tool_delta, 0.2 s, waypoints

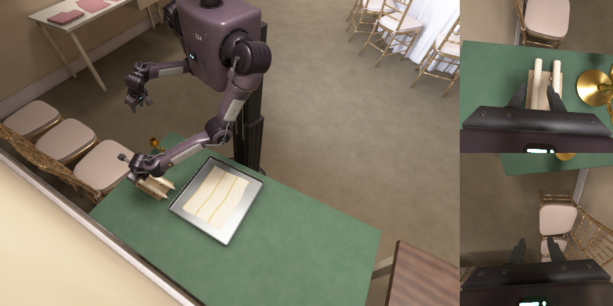R -528 802 920, -35 91 21, -52 0 -86, 44. L -478 931 567, -38 89 23, 52 0 86, 44. Base. Camera 1026, -4 80 60, 100 5 0

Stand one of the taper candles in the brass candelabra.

R500500500 L483502519500500500500 B500500500
